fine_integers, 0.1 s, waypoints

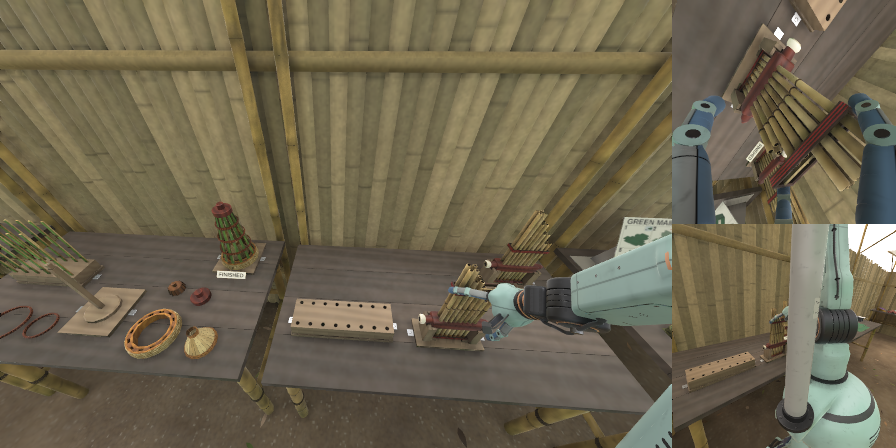R 406 -171 277, 50 5 -87, 86 10 50, 142, tips 0 -79 147, 73 42 145, -74 42 145. Base. Head 3 40. Camera 55 215 845, 76 4 -64, 5 -100 0
40600,-17056,27670,18265,20392,5382,14210,0,-7940,14678,7335,4189,14495,-7415,4232,14478,0,0,0,534,6988

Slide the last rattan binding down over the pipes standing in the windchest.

40899,-17053,27832,18318,20410,5470,11748,0,-7388,14850,5442,3117,15112,-5400,3076,15159,-34,50,0,673,6865
